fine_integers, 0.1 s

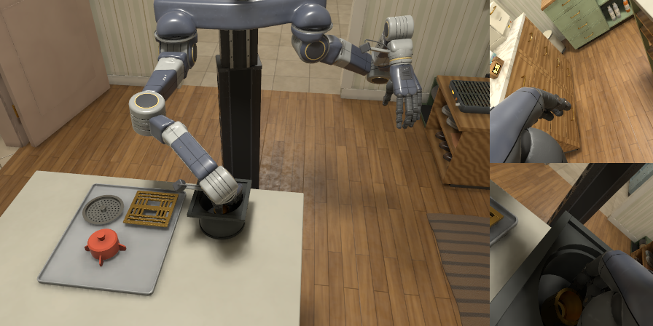R 503 -122 48, -1 -1 -100, -97 22 1, 23, tips 15 19 124, 15 71 125, 6 43 69, -10 40 62, -21 39 56. L 354 399 225, 0 0 -100, -100 0 0, 96, tips 15 12 123, 21 -106 124, 4 -106 125, -13 -107 122, -28 -104 102. Base. Camera 1313 -158 904, -76 9 -65, 13 99 -1
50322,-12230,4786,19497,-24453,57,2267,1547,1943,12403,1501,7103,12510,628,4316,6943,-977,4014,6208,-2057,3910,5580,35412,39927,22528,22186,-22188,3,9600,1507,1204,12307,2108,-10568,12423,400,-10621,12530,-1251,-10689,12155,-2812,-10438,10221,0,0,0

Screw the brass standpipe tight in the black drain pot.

50333,-12235,4821,18407,-25262,56,804,1550,2687,12299,1592,6193,12314,628,4315,6647,-977,4014,5907,-1998,3986,5377,35432,39926,22531,22194,-22196,6,9600,1507,1204,12307,2108,-10568,12423,400,-10621,12530,-1252,-10689,12155,-2812,-10438,10222,-17,-16,-2
